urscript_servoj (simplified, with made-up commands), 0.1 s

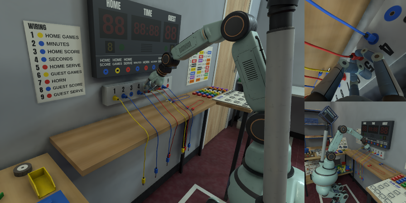R joints 4 9 100 7 22 -9, 596 -32 991, 60 -1 -80, 80 0 60, 20, tips 0 28 103, 13 0 145, -13 1 145. Torso joints 154. Base. Camera -92 719 1262, 62 -72 -32, -74 -67 5
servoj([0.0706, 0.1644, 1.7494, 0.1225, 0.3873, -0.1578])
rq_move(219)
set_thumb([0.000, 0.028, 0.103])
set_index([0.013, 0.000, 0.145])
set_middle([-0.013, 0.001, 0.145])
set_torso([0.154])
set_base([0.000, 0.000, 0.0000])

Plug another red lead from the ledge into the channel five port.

servoj([0.0709, 0.1717, 1.7389, 0.1235, 0.3875, -0.1590])
rq_move(245)
set_thumb([0.000, 0.028, 0.102])
set_index([0.003, 0.003, 0.142])
set_middle([-0.003, 0.003, 0.142])
set_base([0.000, 0.000, -0.0001])
